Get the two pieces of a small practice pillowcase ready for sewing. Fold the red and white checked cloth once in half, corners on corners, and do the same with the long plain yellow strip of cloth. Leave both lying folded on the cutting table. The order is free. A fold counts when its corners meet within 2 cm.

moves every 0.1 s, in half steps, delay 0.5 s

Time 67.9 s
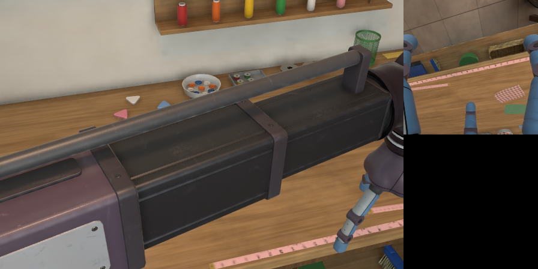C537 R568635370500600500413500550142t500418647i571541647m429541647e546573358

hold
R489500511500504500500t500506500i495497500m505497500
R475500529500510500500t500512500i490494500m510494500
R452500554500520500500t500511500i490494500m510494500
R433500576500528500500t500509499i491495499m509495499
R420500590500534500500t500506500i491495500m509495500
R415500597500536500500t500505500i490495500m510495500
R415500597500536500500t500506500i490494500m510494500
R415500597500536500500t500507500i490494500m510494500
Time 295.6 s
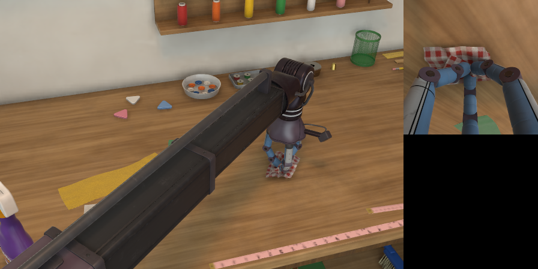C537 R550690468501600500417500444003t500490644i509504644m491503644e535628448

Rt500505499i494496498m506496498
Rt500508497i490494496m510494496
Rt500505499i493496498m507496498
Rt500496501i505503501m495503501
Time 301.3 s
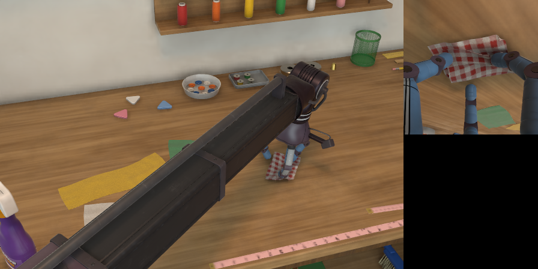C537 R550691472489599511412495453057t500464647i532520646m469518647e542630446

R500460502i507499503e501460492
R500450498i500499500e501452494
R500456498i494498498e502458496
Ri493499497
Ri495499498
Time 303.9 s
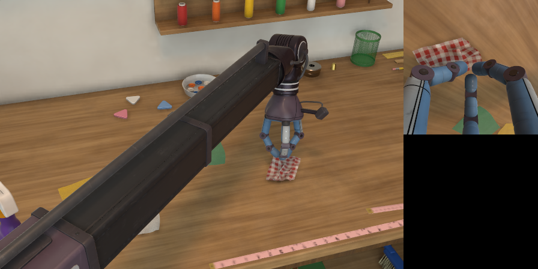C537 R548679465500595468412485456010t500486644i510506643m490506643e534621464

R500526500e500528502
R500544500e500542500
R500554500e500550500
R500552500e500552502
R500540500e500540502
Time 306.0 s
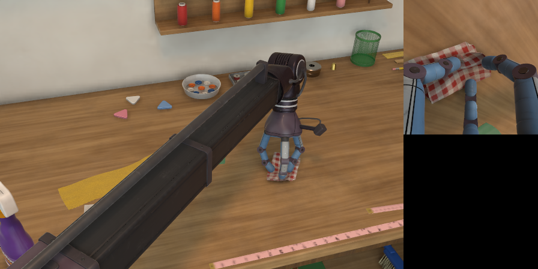C537 R549691464500594467412484456034t500475645i523513647m479512646e535633464

R504502500m491504503
Rt500488503
hold
Rt500497501i496498499m499500501
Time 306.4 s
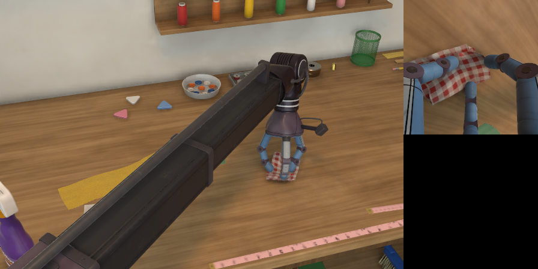C537 R549690464499594466412483456042t500472646i526515647m475515646e536633464

Rt500504499i492495497m505497499
R504492502t500508498i488493495m510494497e502490502
R502474500e502472502
R500452498t500504500i496498499m505497499e500456504
R500444498t500492503i511506504m493504503e500448504
R500500500e499484490
Re500520500
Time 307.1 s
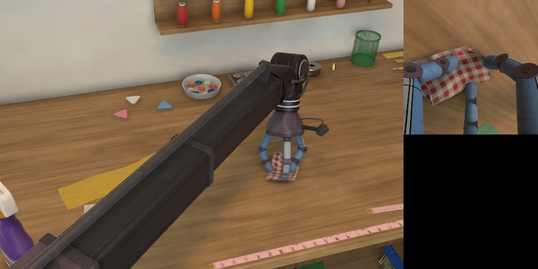C537 R550691464499594467412484456040t500472645i523513646m475515645e537633464

Rm497502501
hold
hold
hold
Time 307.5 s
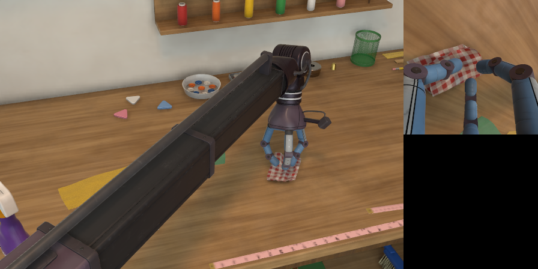C537 R550684464499594466412483456027t500477645i517510644m481511644e537626464

R500494500
R500480500e500480500
R500464500e500464500
R500456500e500456500
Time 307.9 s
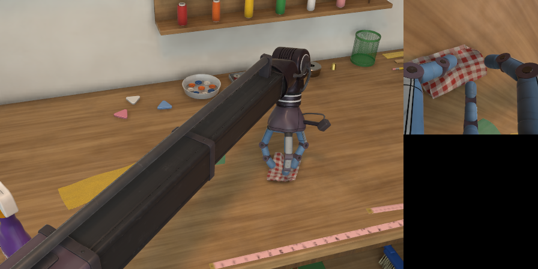C537 R550687464499594466412483456043t500470647i526515646m475515646e537629464

R500460500e500460500
R500476500e500476500
hold
hold
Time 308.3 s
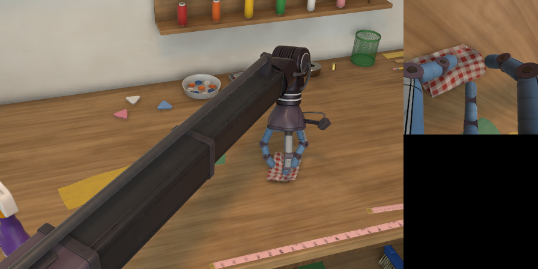C537 R550685464499594466412483456044t500470647i526515646m475515647e537628464

R503502506500496500500t500502500i499500500m501499500
R503500512502490500500t500506500i496498500m504497500
R506500519502482500500
R507500525502476500500t500506500i496498500m504498500
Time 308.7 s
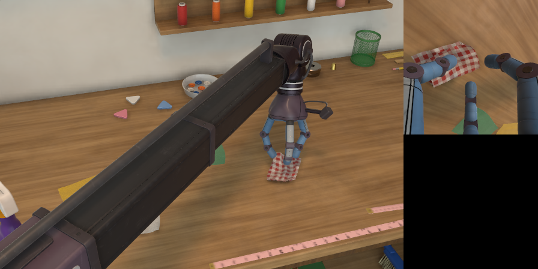C537 R550678464499594466412483456044t500470647i526515646m475515647e537620464

R509502527502474500500i496498500m504498500
R509502527502474500500t500501500i498499500m501500500
R507502523500478498500t500506498i494496498m507496498
R504500518500484498500t500501500i499499500m501499500
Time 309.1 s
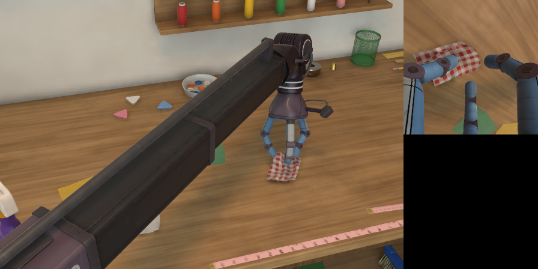C537 R551678465500594467413483454040t500472647i525514646m476514647e537620464

R503500510500490500500t500503499i496498499m504498499
Rt500498501i501501501m498501501
hold
Rm498501501
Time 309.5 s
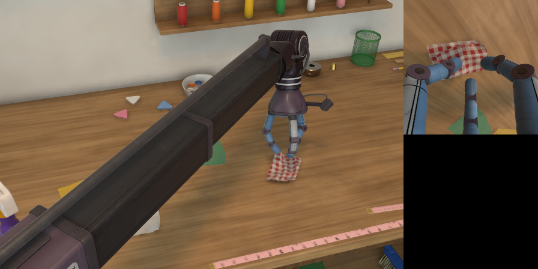C537 R552679469505595468421484440030t500478647i520512646m480511647e536620468

Rt500499500
R500502500
R500510500e500510500
R500526500e498526500
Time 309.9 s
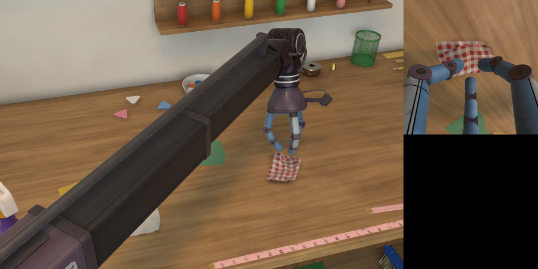C537 R553679472508595469426484434023t500481646i517510646m483510646e535620470

R500544500e500540498
R500554500e500550498
R500554500e500552500
R500544500e500544502
R500526500e498526502
hold
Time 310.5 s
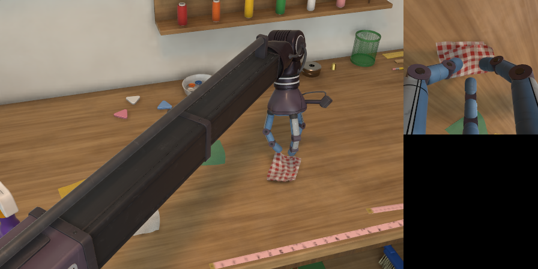C537 R553680472508595469426484434027t500479647i519511646m481511647e535622470

R500502500500500500500
Rt500498501
R500502500
Rm497500501
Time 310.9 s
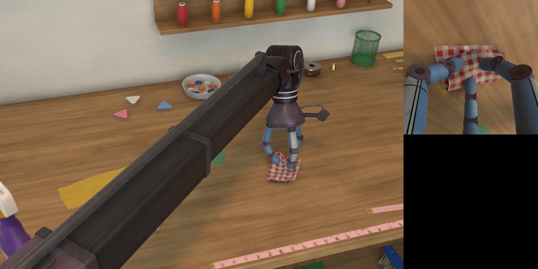C537 R553690472508595469426484434027t500479647i519511646m481511647e535632470

Rt500495502i501501500m495501501
R502502500
Rt500493502i502501500m494501501
R504502500t500491502i502501500m493502502
R506502499498500500500m492502502
R506500499t500488503i502501500m490503502
R508500499t500489503
R506502499498500502500t500487502i503502500m489504502
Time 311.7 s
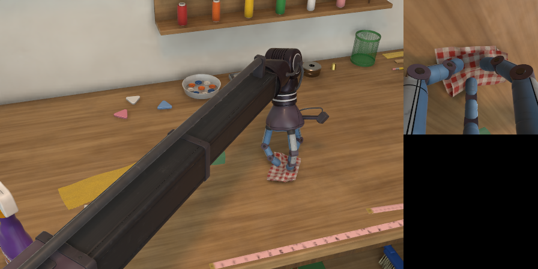C537 R553691472508595469426485434026t500480646i519511646m482511646e535633470

R508502501t500487503i502501500m489504503
R506502501498502500500t500485503i503502500m488505503
R506502501t500485503i502501500m488506503
R506502501498500500500m488506503
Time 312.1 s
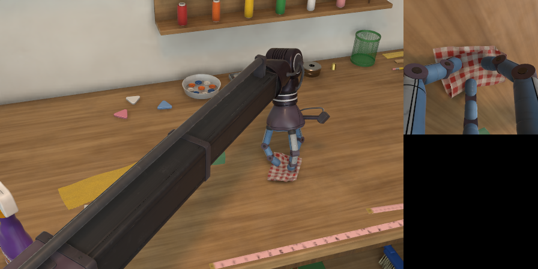C537 R554691471508595468426485434032t500477646i522513646m480512645e535633470

Rt500486503
Rm489506503
Rt500495501i498498499m497501501
Rt500503500i493496498m505497499
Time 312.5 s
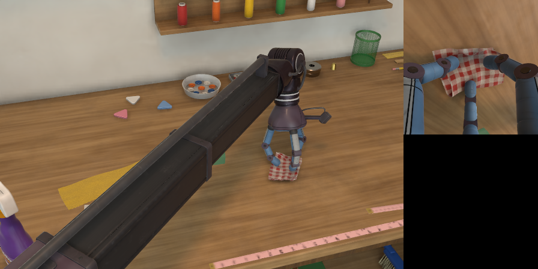C537 R554690471508594468426484435039t500473646i524514646m476513646e536633470

Rt500507498i488493495m511494496
R502494502t500509498i487493495m513492495e500492502
R498476498t500506499i493496498m507496498e500476502
R498456498t500501501i500500501m501500501e500460502
R500446500t500491503i513508505m488507505e500450504
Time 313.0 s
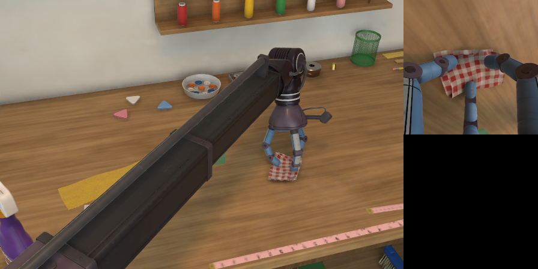C537 R555690471508594468426484435042t500471646i525514646m475514646e537633470

R500446500e500448502
R500518500e504484481
Re501526492
Re498548504
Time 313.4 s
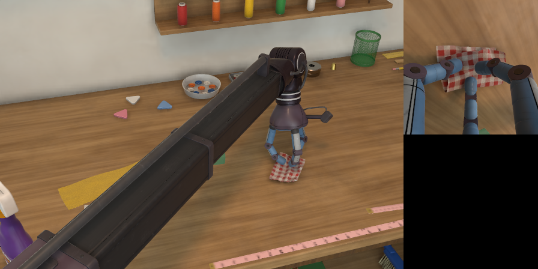C537 R555689471508594467426483435018t500479643i512507642m487508642e537631470

hold
R500506500
R500492498
R500482500e500482498
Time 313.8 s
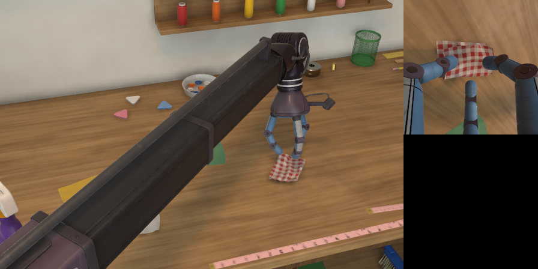C537 R555681471507595468426484434041t500471646i524514646m476514646e537623470

R500468500e500468500
R500460500e500460500
R500464500e500464498
R500480500e500478500
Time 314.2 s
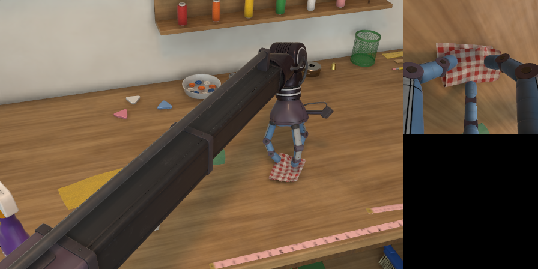C537 R555687471508594467426483435043t500470646i525515647m475515647e537629471

hold
R500500500
hold
hold
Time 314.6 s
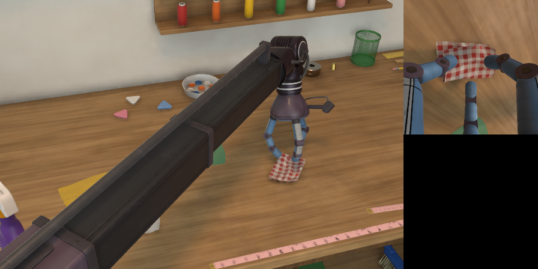C537 R555682471508594467426483435043t500470646i525515647m475515647e537624471

R492500501502512496500i500499500m500499500
R484500500505528491500t500501500
R474502501508548485500
R468502500510562481500
R464504502510570479500
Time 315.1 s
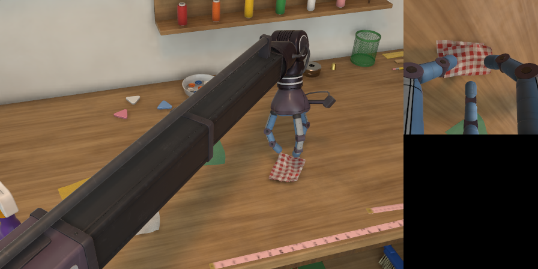C537 R555680471508594467426483435043t500470646i525515647m475515647e537622471

R462504502510570479500
R460502503510572479500
R460502501510572479500
R460502501510572481500
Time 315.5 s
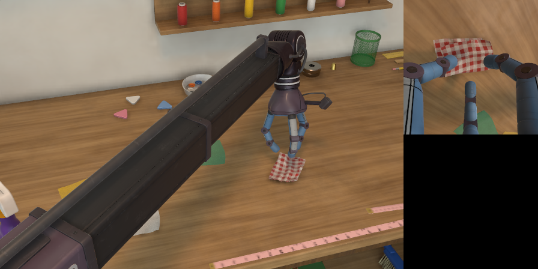C537 R552680471507595468416489447042t500471646i525514647m475514647e535621470

R462502500510572481500
R462502502510574481500
R462502502510574481500
R462504502510574483500
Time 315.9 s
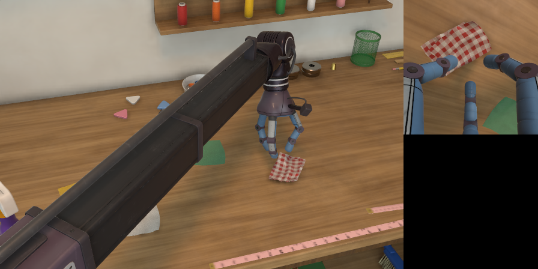C537 R545680472507595471401504489042t500471646i525514647m475514647e528622468

R462504500508572483500
R462502500508574485500
R462502500508574485500
R462502502510574485500
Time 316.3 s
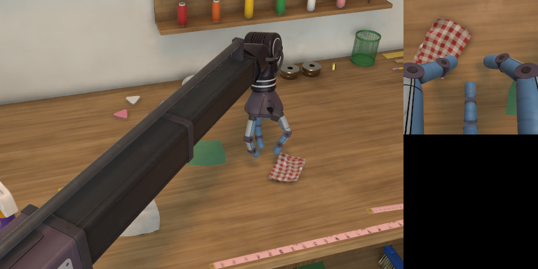C537 R538681472506596474408516536042t500471646i525514647m475514647e522621467

R460502503508574485500
R460502503508574485500
R462502500508574485500
R464502500509574487500
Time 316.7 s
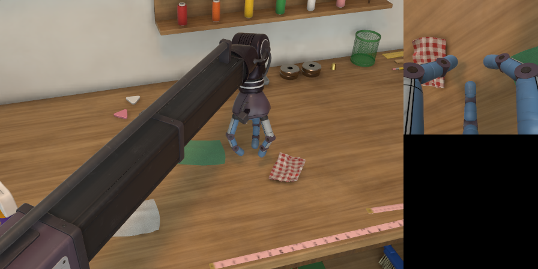C537 R531681473506597476437522575042t500471646i525514647m475514647e515622466

R462502500509574487500
R462502502509574489500
R460502503509574489500
R462502500507574489500
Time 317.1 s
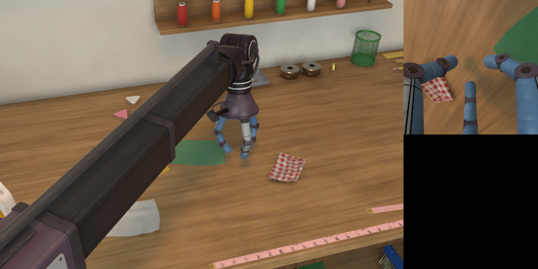C537 R523682474505598479482521596042t500471646i525514647m475514647e509622464

R462500500507574489500
R462500500507576489500
R462502502509576491500
R462502502507574491500
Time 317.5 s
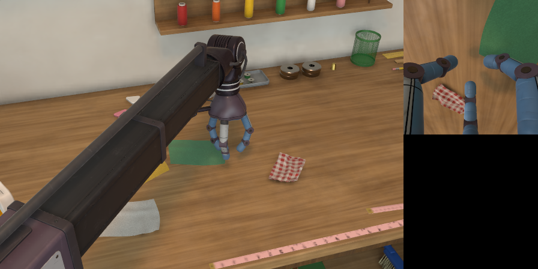C537 R516682474504598482530516594042t500471646i525514647m475514647e503622462

R462502500507574491500
R462500500507576491500
R462500500507576493500
R460500503507576493500
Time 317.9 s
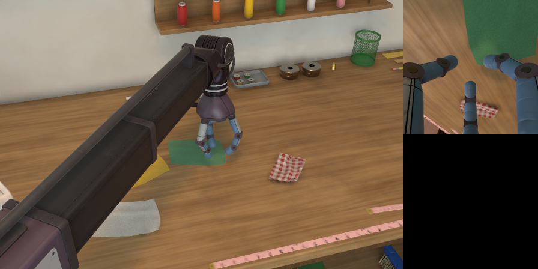C537 R509682474504599485571508570042t500471646i525514647m475514647e496621461

R460502503507574493500
R462502500505574493500
R462502500505576495500
R462502502505576495500
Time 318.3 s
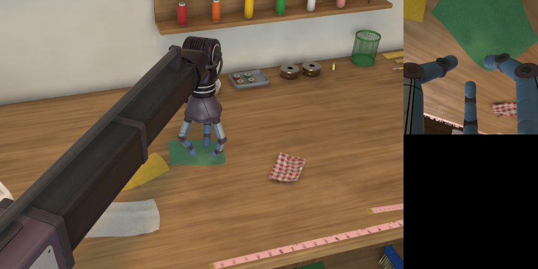C537 R502683475503599488596500528042t500471646i525514647m475514647e490622459

R462500502507576495500
R462500502508576497500
R462500500506576497500
R460500501506576497500
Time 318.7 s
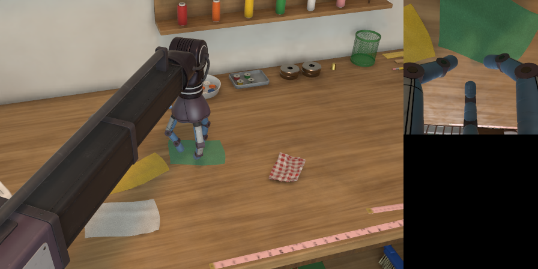C537 R494683475503600491598496480042t500471646i525514647m475514647e484622458

R460500501506574497500
R462500500506576499500
R464500502504574500500
R470500502504562500500
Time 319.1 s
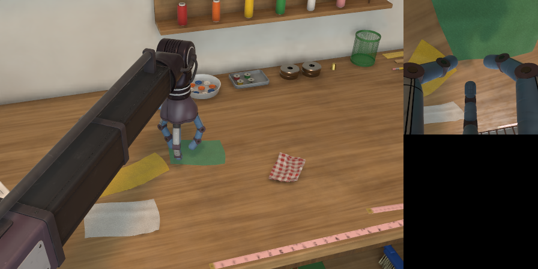C537 R487683476502600494576495435041t500471646i525514647m475514647e478622456

R476500501502546500500
R486500500502526500500
hold
hold
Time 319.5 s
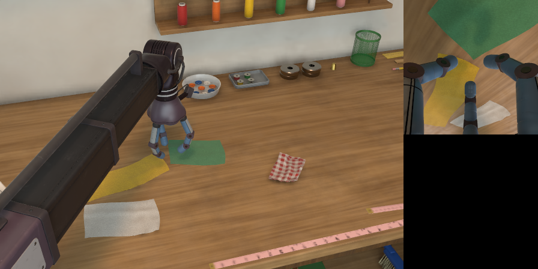C537 R480683476501600497537497407041t500471646i525514647m475514647e471622454

hold
hold
hold
R498500496
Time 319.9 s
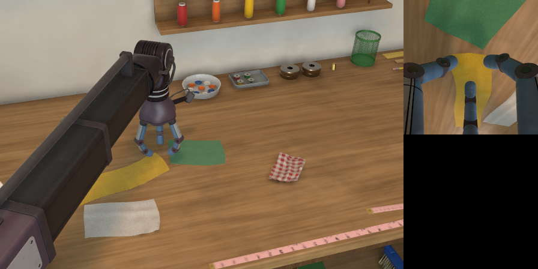C537 R475683477501600499505499400041t500471646i525514647m475514647e467622454

R493500495
R493500495
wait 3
R500504500
R500518500e500518500
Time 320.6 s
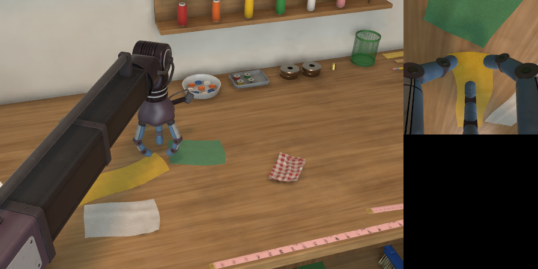C537 R474683476501600499504499400041t500471646i525514647m475514647e467622453

R500534500e500534500
R500546500e500546500
R500544500e500544500
R500530500e500530500
hold
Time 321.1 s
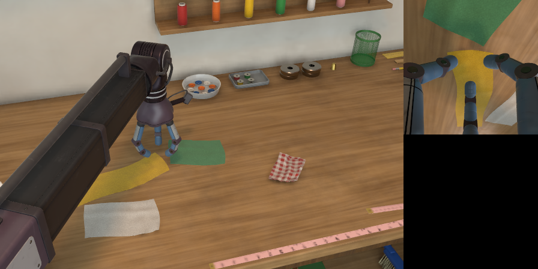C537 R474684476501600499504499400041t500471646i525514647m475514647e466622453

hold
Rt500502499i496499499m503499499
Rt500506498i491496497m509496497
Rt500511497i485492495m514493495
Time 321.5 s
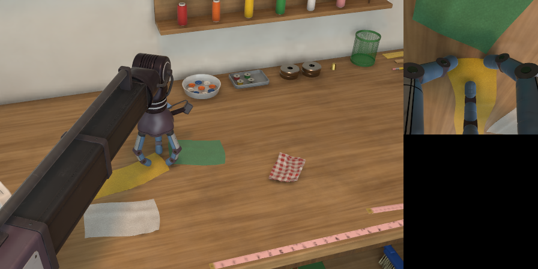C537 R474691476501600499504499400041t500471646i525514647m475514647e466629453

Rt500514496i484491493m515492494
Rt500515495i483490491m516491492
Rt500521489i477487483m523487484
Rt500520489i478488484m522487484
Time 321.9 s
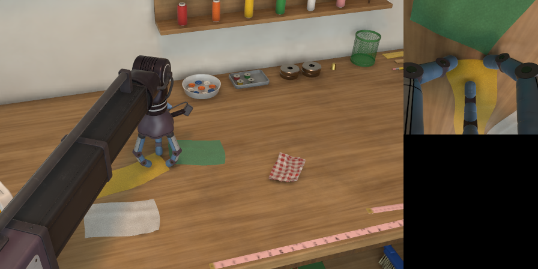C537 R474692476501600499504499400039t500471646i524513646m477513645e466630453

Rm522489484
Rt500518490i478489484m523488484
Rt500519489i477489482m524488482
Rt500521487i476488481m525487481
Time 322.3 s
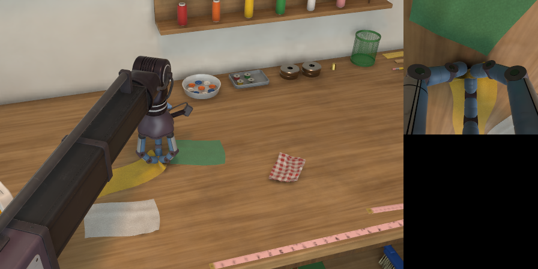C537 R474692476501600499504499400003t500488640i507503639m492503639e466631453

Ri475488480m526487480
Rt500522486
R500496500i474487479m527486479
R500484500m527486478e502486500
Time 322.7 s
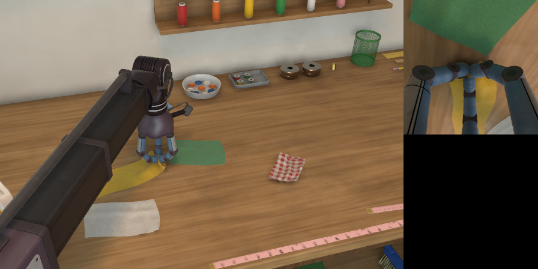C537 R474692476501600499504499400001t500489642i506502640m492502640e466631453

R500470500t500522485i474486477m528485477e502470500
R500456500e502458500
R500444500e502452500
R500436500e502448500
R500436500e500448500
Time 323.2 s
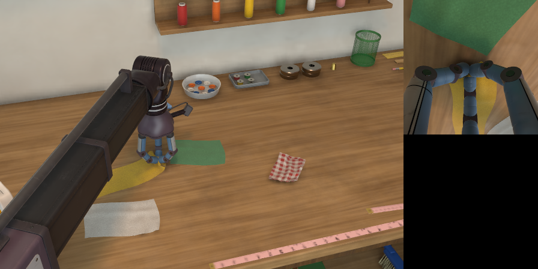C537 R474692476501600499504499400001t500490643i506502641m492503641e466630453

R500434500e500448500
R500436500e502450500
R500436500e502450500
R500436500e502448500
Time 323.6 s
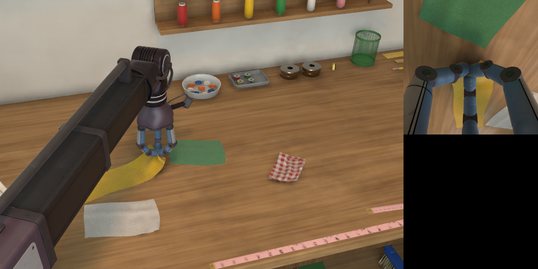C537 R474685476501600499504499400001t500490643i506502641m492503642e466623453

R500436500e502448500
R500436500e502448500
R500436500e502448500
R500438500e502448500
